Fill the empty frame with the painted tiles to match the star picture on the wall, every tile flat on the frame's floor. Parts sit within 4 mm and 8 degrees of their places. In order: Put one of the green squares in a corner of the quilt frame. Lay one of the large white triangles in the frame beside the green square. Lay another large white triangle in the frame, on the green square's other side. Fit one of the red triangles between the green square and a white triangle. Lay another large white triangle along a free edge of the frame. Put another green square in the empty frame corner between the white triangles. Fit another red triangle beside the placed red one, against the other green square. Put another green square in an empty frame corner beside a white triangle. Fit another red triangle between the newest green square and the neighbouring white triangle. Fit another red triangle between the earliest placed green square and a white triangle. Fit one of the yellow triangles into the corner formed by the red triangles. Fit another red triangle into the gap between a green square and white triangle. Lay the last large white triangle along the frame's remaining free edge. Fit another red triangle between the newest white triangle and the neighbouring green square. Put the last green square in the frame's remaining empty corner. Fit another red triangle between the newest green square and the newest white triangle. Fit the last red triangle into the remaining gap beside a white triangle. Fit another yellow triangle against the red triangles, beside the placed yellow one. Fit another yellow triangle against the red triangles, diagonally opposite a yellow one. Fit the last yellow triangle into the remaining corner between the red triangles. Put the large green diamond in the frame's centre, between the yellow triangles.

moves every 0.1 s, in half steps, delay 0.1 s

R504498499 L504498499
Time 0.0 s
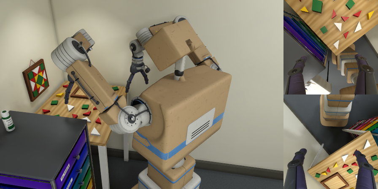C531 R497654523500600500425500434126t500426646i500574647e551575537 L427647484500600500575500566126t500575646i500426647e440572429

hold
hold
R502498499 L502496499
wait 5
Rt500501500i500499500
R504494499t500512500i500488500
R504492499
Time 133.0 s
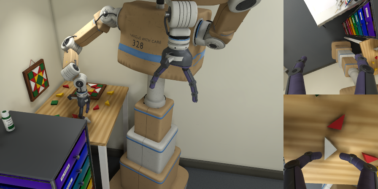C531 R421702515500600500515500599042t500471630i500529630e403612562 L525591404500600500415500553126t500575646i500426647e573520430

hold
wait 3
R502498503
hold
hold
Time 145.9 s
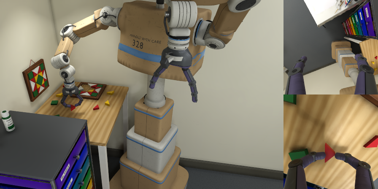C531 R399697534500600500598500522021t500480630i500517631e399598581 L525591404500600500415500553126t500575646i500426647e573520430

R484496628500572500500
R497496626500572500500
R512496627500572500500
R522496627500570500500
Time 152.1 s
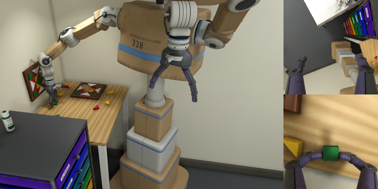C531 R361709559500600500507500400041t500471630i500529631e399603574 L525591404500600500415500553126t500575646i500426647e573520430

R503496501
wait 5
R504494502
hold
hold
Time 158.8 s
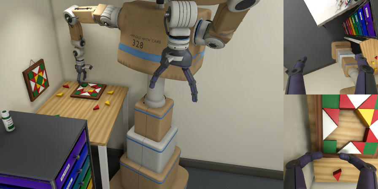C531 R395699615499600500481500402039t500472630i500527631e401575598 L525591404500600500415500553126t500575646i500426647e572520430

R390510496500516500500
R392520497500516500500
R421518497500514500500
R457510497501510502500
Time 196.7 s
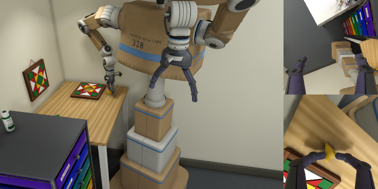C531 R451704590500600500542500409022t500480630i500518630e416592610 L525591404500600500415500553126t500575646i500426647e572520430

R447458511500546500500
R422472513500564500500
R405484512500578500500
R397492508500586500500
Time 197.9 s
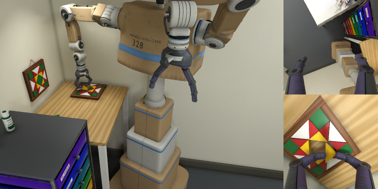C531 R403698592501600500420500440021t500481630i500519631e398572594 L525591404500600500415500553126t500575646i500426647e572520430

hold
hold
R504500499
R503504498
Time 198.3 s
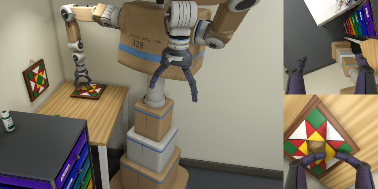C531 R402699592500600500419500442021t500481630i500519631e398572594 L525591404500600500415500553126t500575646i500426647e572520430

R503506498
R503508501
R503510501
R503510501
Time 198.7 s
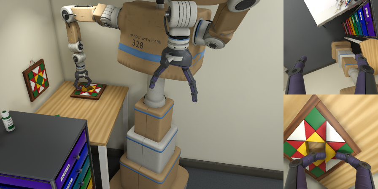C531 R402700592500600500419500442021t500481630i500519631e399574595 L525591404500600500415500553126t500575646i500426647e572520430

R501510502
R500510500
R501508502
R503504501t500505498i500491495
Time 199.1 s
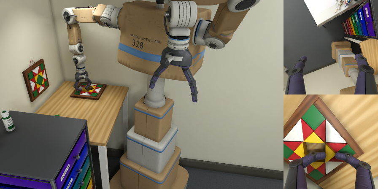C531 R402703592500600500419500442021t500481630i500519631e400577597 L525591404500600500415500553126t500575646i500426647e572520430

hold
hold
hold
hold
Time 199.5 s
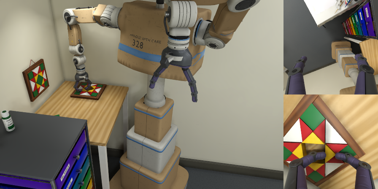C531 R402704592500600500419500442021t500480630i500518631e401578597 L525591404500600500415500553126t500575646i500426647e572520430

Rt500504498i500494497
Rt500501499i500498499
Rt500499500i500501500
Rt500497500i500503500
Rt500494500i500506500
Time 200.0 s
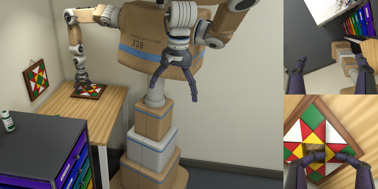C531 R402704592500600500419500442022t500480630i500518631e401578597 L525591404500600500415500553126t500575646i500426647e572520430

Rt500487501i500516504
Rt500486506i500516506
Rt500490505
hold
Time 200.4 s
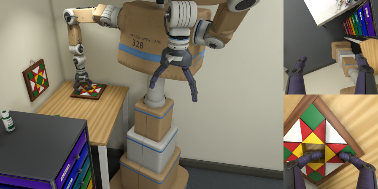C531 R402704592500600500419500442047t500468633i500531634e401578597 L525591404500600500415500553126t500575646i500426647e572520430

Ri500504502
Ri500504502
Ri500505502
R500496500
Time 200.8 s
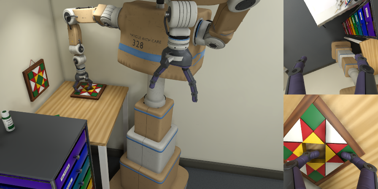C531 R402704592500600500419500442054t500464636i500534636e401578597 L525591404500600500415500553126t500575646i500426647e572520430

R500486500i500506502
R502476499500498500500
R498466487500492500500i500501500
R492464469500484500500i500498499
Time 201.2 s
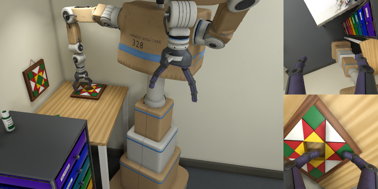C531 R402701591500600501419500441059t500464636i500539638e399575596 L524591404500600500415500553126t500575646i500426647e572520430

R481476438499470498500
R470490412499454498500
R466496393500444500500i500499500
R467496388500442500500
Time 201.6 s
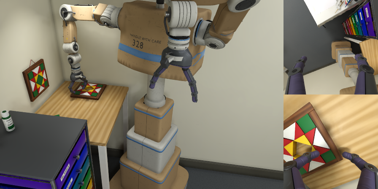C531 R397697577500600500437500422057t500463636i500537637e398572593 L525591404500600500415500553126t500575646i500426647e572520430

R464496384500440500500
R466496386500440500500
R467498388503442501500
R467498385503440501500
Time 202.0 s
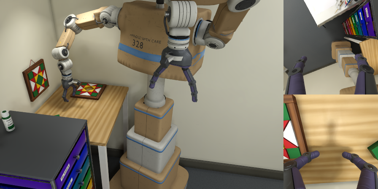C531 R389697552500600499476499403057t500463636i500537637e401589594 L525591404500600500415500553126t500575646i500426647e572520430

R465496382500438500500
R464498384500440500500
R466504391501444502500
R471510397501446502500
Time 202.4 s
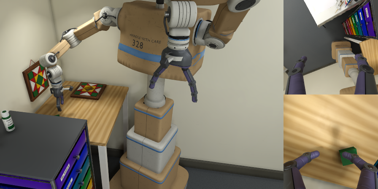C531 R381698527501600499520499402057t500463636i500537637e401604576 L525591404500600500415500553126t500575646i500426647e573520430

R479510428501462502500
R486508454499476503500
R494504480499488503500
hold
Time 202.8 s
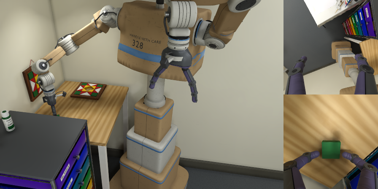C531 R377700513501600500544499410057t500463636i500537637e400608557 L525591404500600500415500553126t500575646i500426647e573520430

hold
hold
hold
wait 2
R502496503
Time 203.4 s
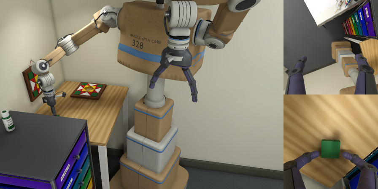C531 R377700513500600500544500410057t500463636i500537637e400608556 L525591404500600500415500553126t500575646i500426647e573520430

hold
hold
hold
R503506501
R504514502
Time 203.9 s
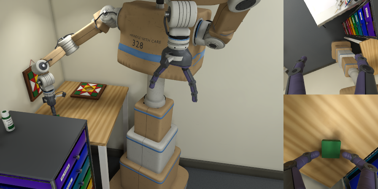C531 R376700513500600500544500410057t500463636i500537637e400608556 L525591404500600500415500553126t500575646i500426647e573520430

R502518503
R502518503
R503512501
R504506499
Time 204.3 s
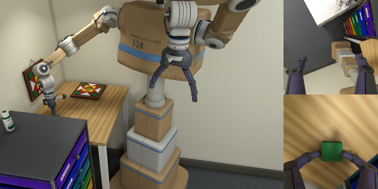C531 R376705514500600500544500410057t500463636i500537637e401610555 L525591404500600500415500553126t500575646i500426647e573520430

hold
hold
hold
Rt500504495i500495494
hold
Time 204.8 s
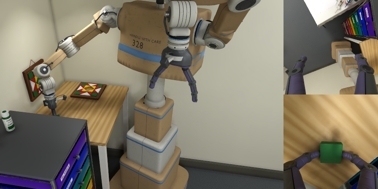C531 R376706514500600500544500410057t500464635i500537637e402610554 L525591404500600500415500553126t500575646i500426647e573520430

Ri500495495
Rt500502498i500502502
hold
Rt500502500
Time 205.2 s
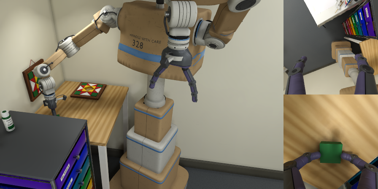C531 R376706514500600500544500410049t500468630i500533633e402610554 L525591404500600500415500553126t500575646i500426647e573520430

Rt500499503i500497499
Rt500501502i500492497
Rt500502501i500491496
Ri500495498
Rt500503499
R502494503
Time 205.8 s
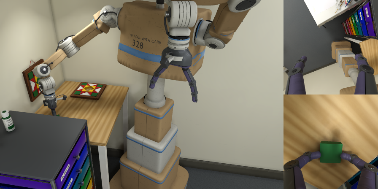C531 R376706513500600500544500410048t500468632i500532632e402610554 L525591404500600500415500553126t500575646i500426647e573520430

R502488503
R503480501t500504498i500495498
R507466507i500494498
R513452520t500505498i500493498
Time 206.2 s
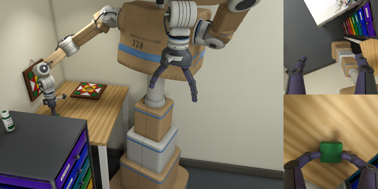C531 R376703514500600500544500410048t500468632i500532632e401610555 L525591404500600500415500553126t500575646i500426647e573520430

R521452546500498500500i500492497
R532462574500496500500
R542478597500494500500i500492498
R547488608501494497500
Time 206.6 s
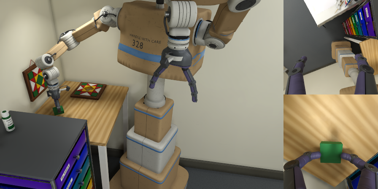C531 R381695525499600500546500411048t500468632i500532632e399605568 L525591404500600500415500553126t500575646i500426647e573520430

R548494612501494497500
R549496614499494498500
R544498614499494498500
R536496616499494498500
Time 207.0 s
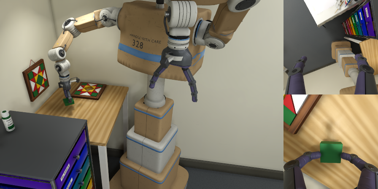C531 R390695549500600500550500413048t500468632i500532632e400593588 L525591404500600500415500553126t500575646i500426647e573520430

R529496617500494500500
R525496618500494500500
R529496617500494500500
R536496613497494499500
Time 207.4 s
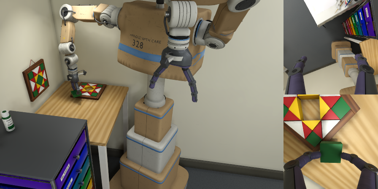C531 R396695574500600501554501416047t500468632i500532632e398573593 L525591404500600500415500553126t500575646i500426647e572520430

R547498603497494499500
R557504594t500506497i500493498
R558508570499496503500
R545508542
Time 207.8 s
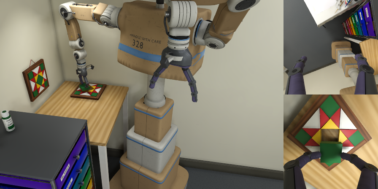C531 R406696595501600500557500418047t500468631i500532632e397569593 L525591404500600500415500553126t500575646i500426647e573520430

R529506519
R514502507500500500500
hold
hold
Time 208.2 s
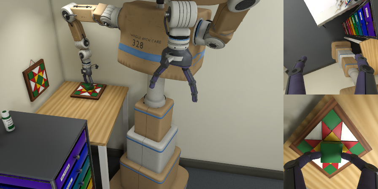C531 R411697599500600500558500418048t500469631i500533633e399572595 L525591404500600500415500553126t500575646i500426647e572520430

hold
hold
R502498499
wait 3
R501500502
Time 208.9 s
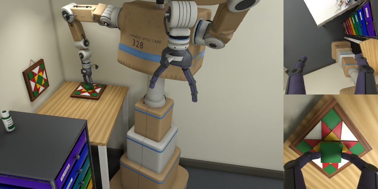C531 R411697598500600500558500418048t500469631i500533633e399572595 L525591404500600500415500553126t500575646i500426647e572520430

R501504502
R500508500500502500500
R500510500
R503510501
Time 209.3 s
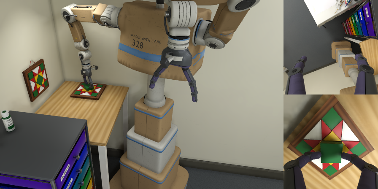C531 R410699598500600500557500418048t500469631i500533633e399573596 L525591404500600500415500553126t500575646i500426647e572520430

R504510502
R503510501
R503510501
R503508501
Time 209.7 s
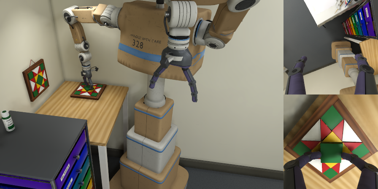C531 R410702598500600500557500418048t500469631i500533633e400576597 L525591404500600500415500553126t500575646i500426647e572520430

R503504501
R502500499
hold
hold
Rt500502499i500496499
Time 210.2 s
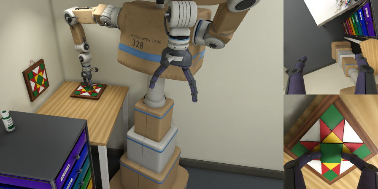C531 R410703598500600500557500418048t500469631i500533632e401577598 L525591404500600500415500553126t500575646i500426647e572520430

R503496501t500499500i500499500
R503494501t500498503i500502503
R503490501i500503504
R503484501t500498504i500503503
R501476502t500498502
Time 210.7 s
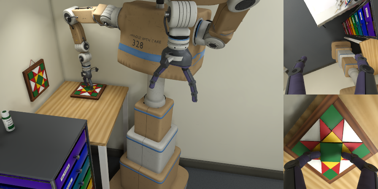C531 R410702598500600500557500418052t500467634i500535636e401577597 L525591404500600500415500553126t500575646i500426647e572520430

R500462500t500498501
R499448498t500498500
R495434496
R490426492
